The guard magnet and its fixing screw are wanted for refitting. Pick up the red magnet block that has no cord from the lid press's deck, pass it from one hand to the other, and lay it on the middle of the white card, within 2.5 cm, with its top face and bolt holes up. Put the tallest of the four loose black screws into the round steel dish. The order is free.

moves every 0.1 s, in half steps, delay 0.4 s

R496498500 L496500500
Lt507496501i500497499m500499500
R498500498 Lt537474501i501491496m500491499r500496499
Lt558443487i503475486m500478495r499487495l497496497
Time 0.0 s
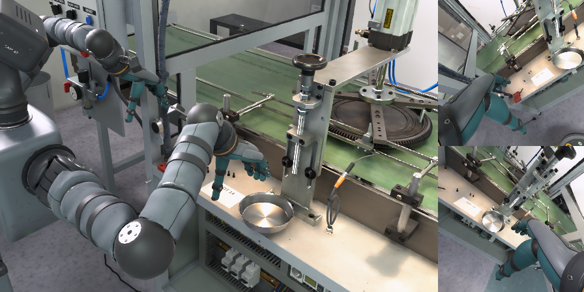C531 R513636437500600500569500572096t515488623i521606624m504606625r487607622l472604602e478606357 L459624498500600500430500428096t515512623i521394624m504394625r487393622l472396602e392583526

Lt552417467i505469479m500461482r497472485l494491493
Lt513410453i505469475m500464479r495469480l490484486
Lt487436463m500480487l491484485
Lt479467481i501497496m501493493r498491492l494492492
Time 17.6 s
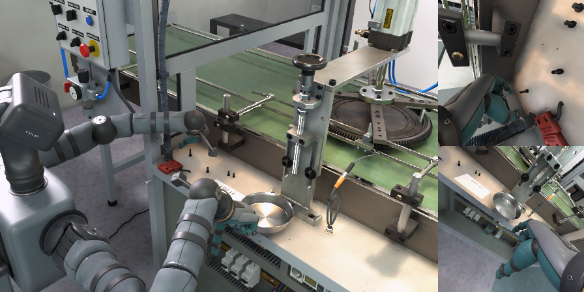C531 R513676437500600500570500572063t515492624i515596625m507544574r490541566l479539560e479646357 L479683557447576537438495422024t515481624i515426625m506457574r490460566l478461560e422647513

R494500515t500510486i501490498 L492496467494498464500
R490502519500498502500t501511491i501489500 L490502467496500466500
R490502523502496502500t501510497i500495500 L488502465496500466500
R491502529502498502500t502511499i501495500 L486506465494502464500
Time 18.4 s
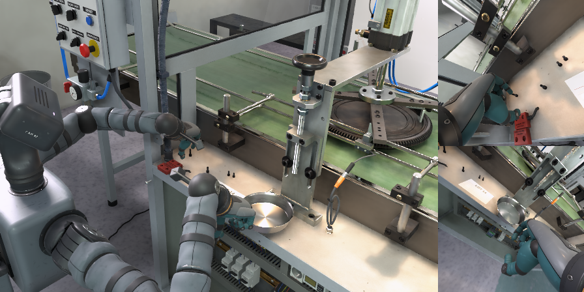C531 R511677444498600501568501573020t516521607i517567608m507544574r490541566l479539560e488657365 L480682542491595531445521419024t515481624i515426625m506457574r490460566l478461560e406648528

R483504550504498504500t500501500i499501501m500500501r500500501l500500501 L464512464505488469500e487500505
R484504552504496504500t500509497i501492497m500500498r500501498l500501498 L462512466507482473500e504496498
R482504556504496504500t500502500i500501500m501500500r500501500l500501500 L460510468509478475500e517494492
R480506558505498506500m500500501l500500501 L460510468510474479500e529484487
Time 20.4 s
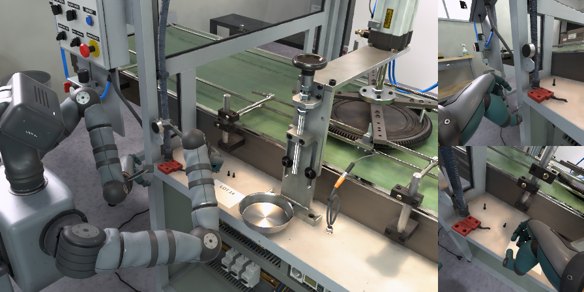C531 R489684517476596517560501580010t517529606i518565607m506544574r490541566l478539559e495676434 L446690523536570562547544424041t515492624i515415625m506457574r490460566l478461560e413625511

R478508577509496507500 L491498525485498477500
R485508568507496507500 L492496521488498481500
R492508559507498507500e466474538 L494496517490498485500
R505510546507498507500e477470525 L497498508495500490500
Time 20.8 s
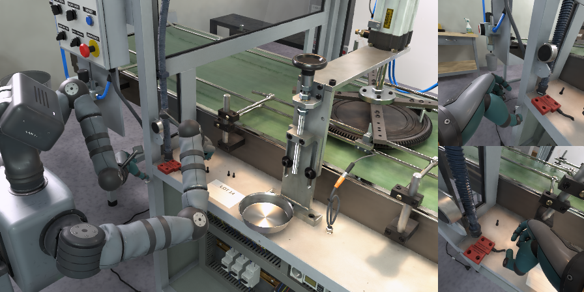C531 R482686537470593520557501582010t517529606i518565607m506544574r490541566l478539559e487674449 L443690529547568556560522423041t515492624i515415625m506457574r490460566l478461560e404622518

R513508531507496507500e484472518
R514502515507498505500
hold
hold
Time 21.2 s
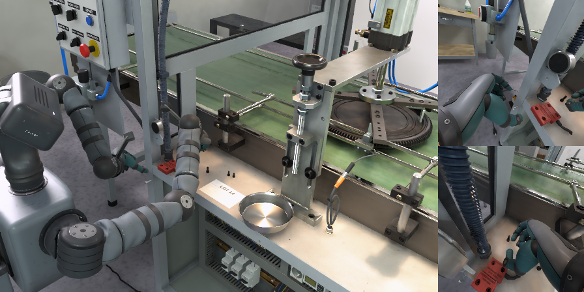C531 R478688554464590523555501584010t517529606i518565607m506544574r490541566l478539559e479669459 L441689534556566551564505423041t515492624i515415625m506457574r490460566l478461560e394622524

hold
R500500496500500500500
hold
L502500498
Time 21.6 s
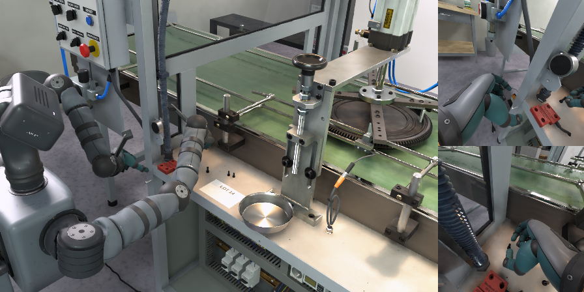C531 R480689558460588525553500585010t517529606i518565607m506544574r490541566l478539559e477666461 L441690535557565550563504423041t515492624i515415625m506457574r490460566l478461560e393622524

hold
L502500498
hold
hold
R500516502
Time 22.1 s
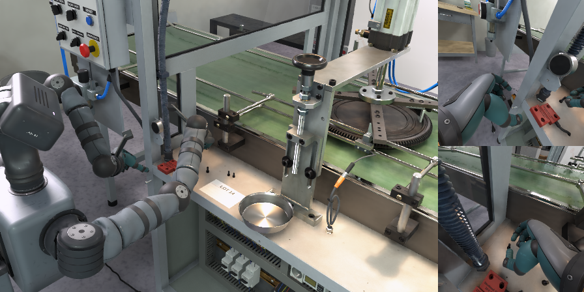C531 R480689558460588525553500585010t517529606i518565607m506544574r490541566l478539559e477666461 L442690535557565550563504423041t515492624i515415625m506457574r490460566l478461560e393622524

R501534508e491498507
R501538510e491494507
R503532508e489496509
R500526504e489500507
R500518500e493500507
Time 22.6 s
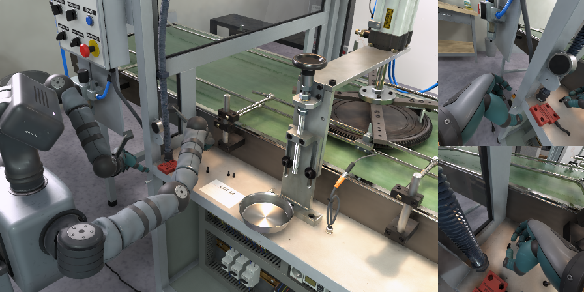C531 R480692559460588525553500585010t517529606i518565607m506544574r490541566l478539559e476666461 L442690535557565550563504423041t515492624i515415625m506457574r490460566l478461560e393622524

R500510498
hold
hold
hold
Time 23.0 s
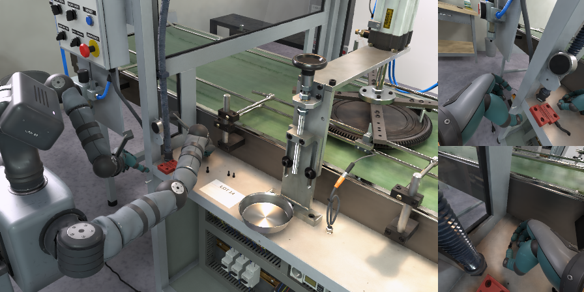C531 R481699561460588525553500585010t517529606i518565607m506544574r490541566l478539559e475666463 L442690535557565550563504423041t515492624i515415625m506457574r490460566l478461560e394622524

hold
R497498494
R495496492
R497498492
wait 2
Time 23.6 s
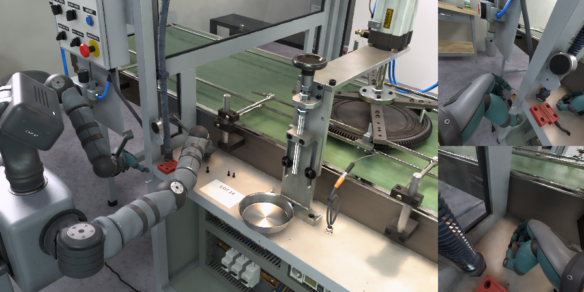C531 R481700562460588525553500585010t517529606i518565607m506544574r490541566l478539559e474666463 L442690535557565550563504423041t515492624i515415625m506457574r490460566l478461560e393622524

hold
R500500496
Rt500503500i500498500
R500500496t500505500i500496500
Ri500496500
Ri500495500
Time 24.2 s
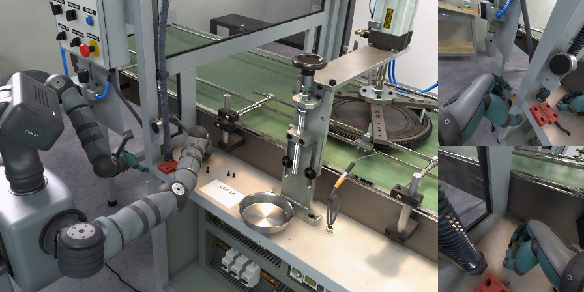C531 R481699561460588525553500585010t517529606i518565607m506544574r490541566l478539559e475666462 L442690535557565550563504423041t515492624i515415625m506457574r490460566l478461560e393622524

Ri501495500
Rt500501500i501495500
Rt500502500i501495500
Rt500503500i500495500
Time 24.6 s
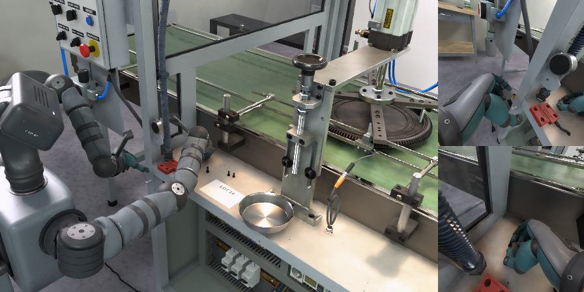C531 R481700561460588525553500585005t518533606i518562608m506544574r490541566l478539559e475666462 L442690535557565550563504423041t515492624i515415625m506457574r490460566l478461560e393622524

Rt500500499i500499499
Rt500502498i500498498m500500497r500500498l501501498
Rt500501498r500500497
Rt500502499i500498499m500500497l501500497
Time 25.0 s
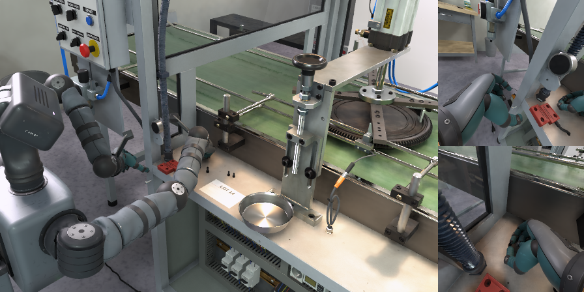C531 R481700561460588525553500585001t518535606i519557608m506544574r490541566l478539559e475666462 L442690535557565550563504423041t515492624i515415625m506457574r490460566l478461560e393622524

Rm500500497r500500497l500500498
Rm500500497l500500498
Rr500501498
R498498496
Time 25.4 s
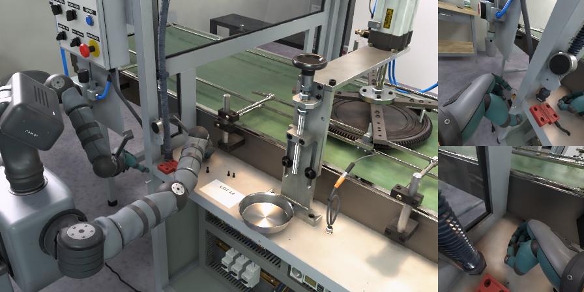C531 R481700561460588525553500585000t518535605i519556607m506544572r490541564l479540558e475666462 L442690535557565550563504423041t515492624i515415625m506457574r490460566l478461560e393622524

R495488494
R491474491e510484495
R484462482e524478483
R479454472
R477448456m500500499
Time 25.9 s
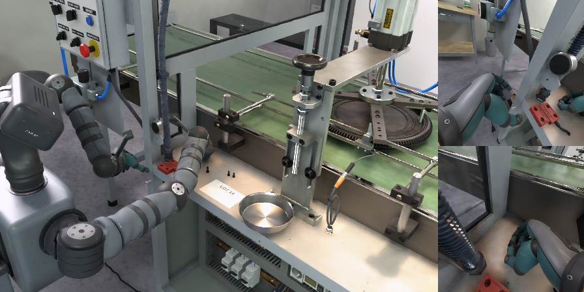C531 R481700561460588525553500585000t517535606i519556607m506544569r490541561l479540555e475666462 L442690535557565550563504423041t515492624i515415625m506457574r490460566l478461560e393622524

R479446440
R504460423t500502499i500498499l500501499
R535476412t500503499i500497499m500500499r500500499
R555494412498498502500r499500498
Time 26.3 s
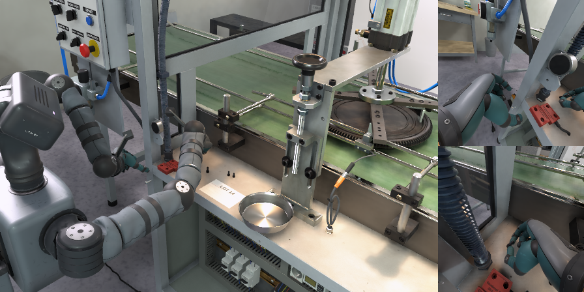C531 R478692558460588525553500585000t517535606i519555607m506544569r490541561l479540555e480663458 L442690535557565550563504423041t515492624i515415625m506457574r490460566l478461560e394622524

R565504416t501504499i501496499m500500498l500500498
R570506420498500502500r500501498
R572504420i501496498m500501498r500501498l500501498
R570502422
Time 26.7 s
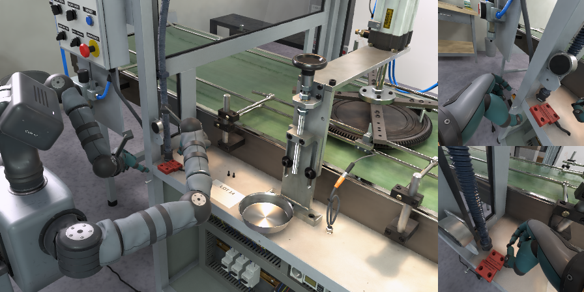C531 R479684543461588526554499584000t517535606i519555607m506544568r490541561l479540555e492663445 L442690535557565550563504423041t515492624i515415625m506457574r490460566l478461560e393622524

R570498422i500497498
R570492422498500500500t500503499m500499501r500500501l501499501
R570488422m500499502r500499502l501499502
R568486424
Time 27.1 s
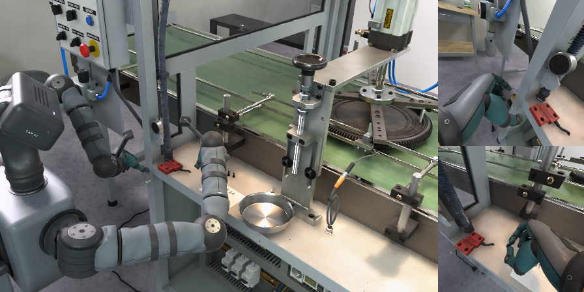C531 R494685525460588525554500584000t518535606i519555608m506544566r490542558l478541553e499667428 L442690535557565550563504423041t515492624i515415625m506457574r490460566l478461560e393622524

R568484424m500500502
R565486429500500498500
R559490435e500488466
R552500442500500500500
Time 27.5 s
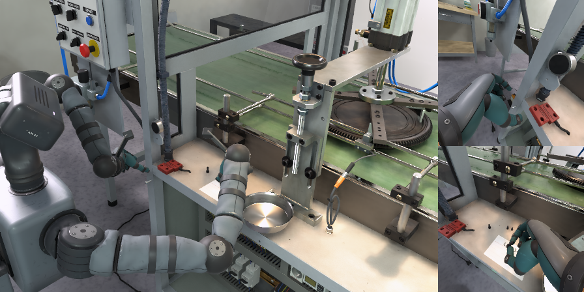C531 R510683507460588525554501584000t517535607i519555608m507544566r490542559l479541553e502667414 L442690535557565550563504423041t515492624i515415625m506457574r490460566l478461560e393622524

R547508449
R536522458
R525530469500502498500
R514532482
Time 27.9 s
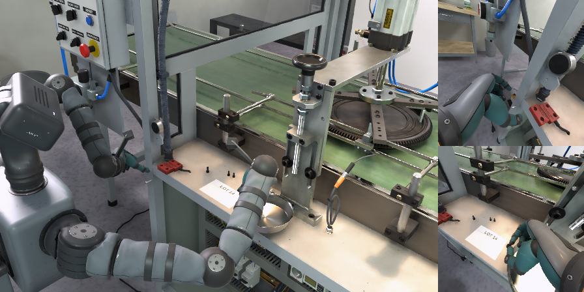C531 R524681491460588525554500584000t517535607i519555608m507544568r490541560l479540554e503665404 L442690535557565550563504423041t515492624i515415625m506457574r490460566l478461560e393622524

R505530491
R500518496500500500500
R498506500
hold
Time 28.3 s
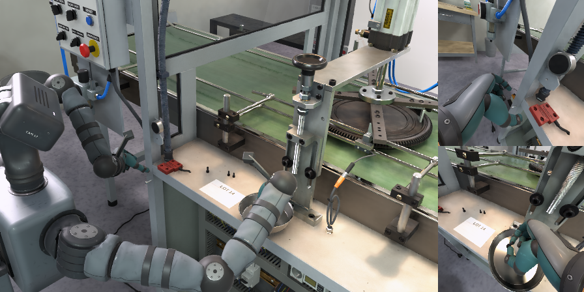C531 R533685482460588525554500584000t517535607i519555608m507544568r490541560l479540554e502666399 L442690535557565550563504423041t515492624i515415625m506457574r490460566l478461560e393622524

hold
hold
hold
R496498500
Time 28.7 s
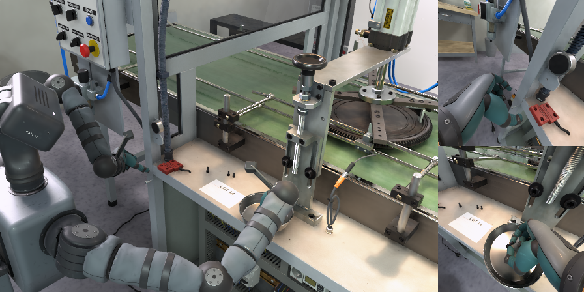C531 R534690481460588526554500584000t517535607i519555608m507544568r490541560l479540554e502668398 L442690535557565550563504423041t515492624i515415625m506457574r490460566l478461560e393622524

R496498502
R496498502
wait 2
R498512500
R500528500
R500528498
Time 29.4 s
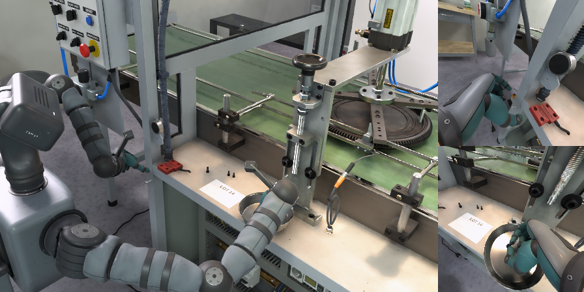C531 R534690481460588526554500584000t517535607i519555608m507544568r490541560l479540554e502668398 L442690535557565550563504423041t515492624i515415625m506457574r490460566l478461560e393622524

R498520498t500502499i500498499
Rt500501500i500499500
R498502500t500499500i500501500
Rt500498500i500502500
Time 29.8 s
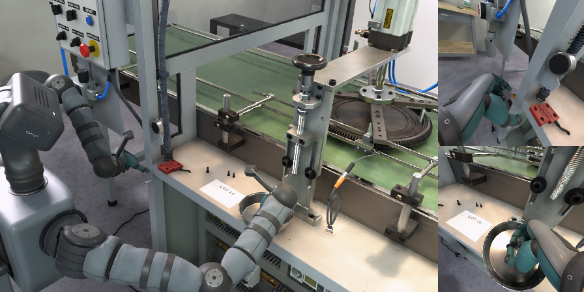C531 R534694481460588525554500584000t517535607i519555608m507544568r490541560l479540554e501669398 L442690535557565550563504423041t515492624i515415625m506457574r490460566l478461560e393622524

Rt500497500i500503500
Rt500493500i499509500m500500502r500500502l500500502
Rt500493501i499509500m500499504l500498503
Rt500496500m500500505
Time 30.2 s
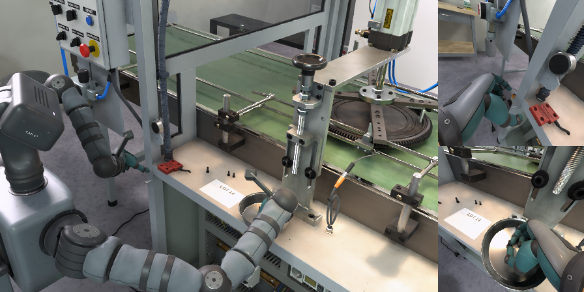C531 R534696481460588526554500584000t517535607i519555608m507544568r490541560l479540554e501671398 L442690535557565550563504423041t515492624i515415625m506457574r490460566l478461560e393622524

Rr500500502l501499503
Rm500500503r500500502
Rr500500502
Rr500500502l500500501
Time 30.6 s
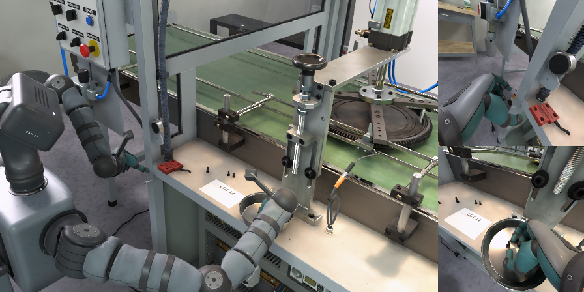C531 R534696481460588526554500584010t517528607i518564608m507543571r490541562l478539556e501671398 L442690535557565550563504423041t515492624i515415625m506457574r490460566l478461560e393622524

Rl500500501
hold
Rr500499501
R496496500
R496480500r500499501
R496462498500498500500
R494444499500496500500
R488432501500494500500
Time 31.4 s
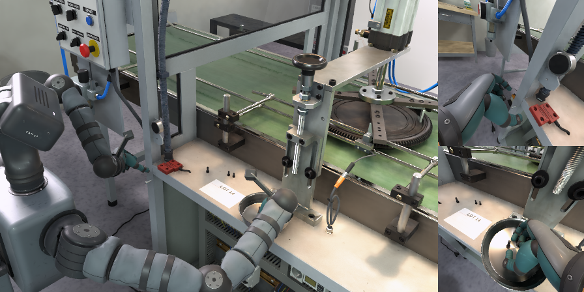C531 R534696481460588526554500584011t517528607i518565608m507543574r490541565l479539559e501671398 L442690535557565550563504423041t515492624i515415625m506457574r490460566l478461560e393622524

R470434503500486498500 L508498497502498496500
R454444507500476498500 L519496494505494491500
R447462510500474498500 L531494491507492487500
R443478512498474498500e502488516 L539492490508492483500
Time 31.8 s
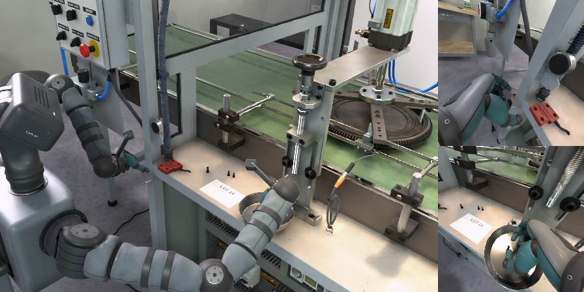C531 R534686481460588525553500585011t517528607i518565608m507543574r490540566l479539559e502668399 L442690535557565550563504423041t515492624i515415625m506457574r490460566l478461560e393622524

R447486510498478498500 L541490491510492483500
R457488509500482498500 L540490494510492485500
R474494505500490500500 L534490494509494489500
R490498503 L526492497505496491500
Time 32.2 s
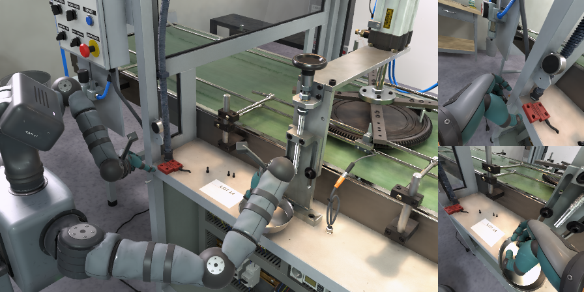C531 R524676483458589518538500592011t517528607i518565608m507543574r490540566l479539559e503664403 L448688533559559555567502426041t515492624i515415625m506457574r490460566l478461560e399623522

L512494499503498494500
L502498500
hold
hold
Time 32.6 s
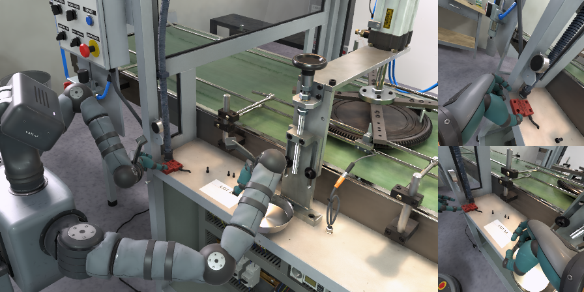C531 R517674484457589512528500596011t517528607i518565608m507543574r490540566l479539559e503663404 L457686532561549562571501430041t515492624i515415625m506457574r490460566l478461560e407626518

hold
hold
L496498500
L494498503
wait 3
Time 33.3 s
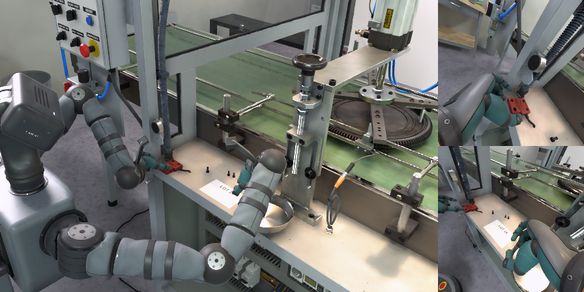C531 R517674484457589512528500596011t517528607i518565608m507543574r490540566l479539559e503663405 L458686532562547563572500430041t515492624i515415625m506457574r490460566l478461560e409626517

Rt500500501i499502502
Rt501494508i498509510
Rt501481517i497524517
Rt500470516i498532513
Rt499469509i500527506
Rt498477501
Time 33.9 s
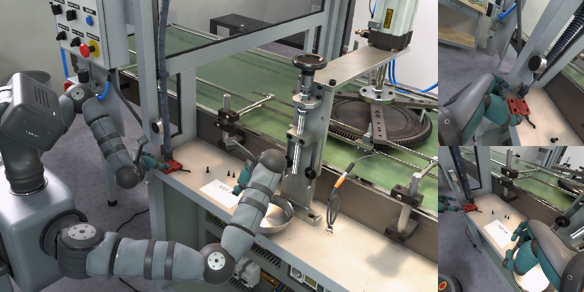C531 R517674484457589512528500596011t517528607i518566608m507543574r490540566l479539559e503663405 L457685533562547563572500430041t515492624i515415625m506457574r490460566l478461560e408626517

Rt498488498i501507498
Rt498495499i500503499
Ri500503499
hold
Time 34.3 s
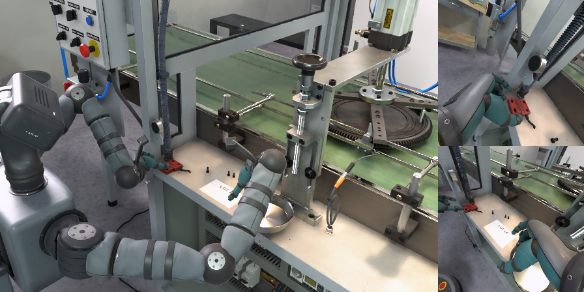C531 R517674484457589512528500596056t518500625i515598625m507543574r490540566l479539559e503663405 L457685533562547563572500430041t515492624i515415625m506457574r490460566l478461560e408626517

hold
hold
hold
hold
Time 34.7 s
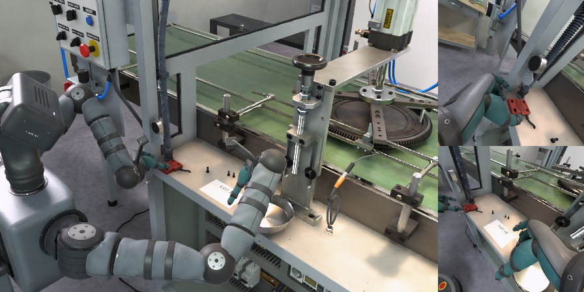C531 R517674484457589512528500596072t515488623i515606624m507543574r490540566l479539559e503663405 L457685533562547563572500430041t515492624i515415625m506457574r490460566l478461560e408626517

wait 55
L503516508
L508530517
L508536517
L505534513498500500500
L501528508
L498522504
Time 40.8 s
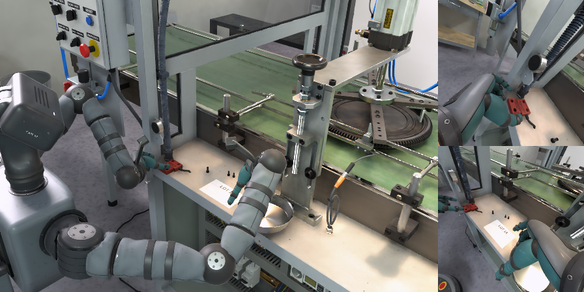C531 R517674484457589513528500596072t515488623i515606624m507543574r490540566l479539559e503663405 L458687533562547563572500430041t515492624i515415625m506457574r490460566l478461560e409627518

L498512500
hold
hold
Lt500493500i500507500
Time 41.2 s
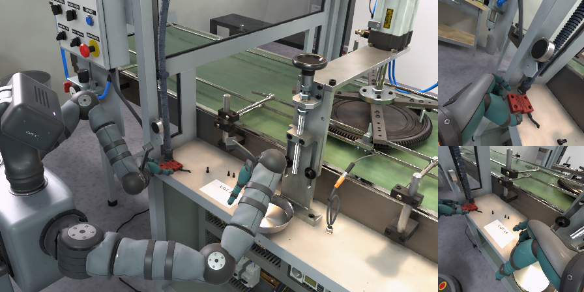C531 R517674484457589512528500596072t515488623i515606624m507543574r490540566l479539559e503663405 L460694536561548563572500430041t515492624i515415625m506457574r490460566l478461560e411632519

Lt500488500i500512500
Lt500493500i500506500r500500499
Lt499500500r500500499
Lt500499500i500503500
Lt501490499i501512499m500500498r500500498l501500498
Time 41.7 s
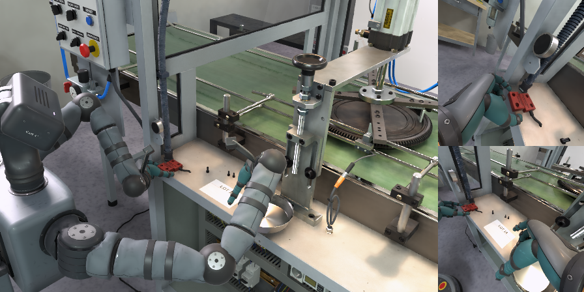C531 R517674484457589512528500596072t515488623i515606624m507543574r490540566l479539559e503663405 L460696536561548563572500430040t515491624i515416625m506457574r490460566l478461560e412633519

Lt502480496i502520496m500500497r500500497l501500497
Lt501477495i502522495m500500497
Lt501476495i502523494m500500497r500500497l501500497
Lm500500497r500500497
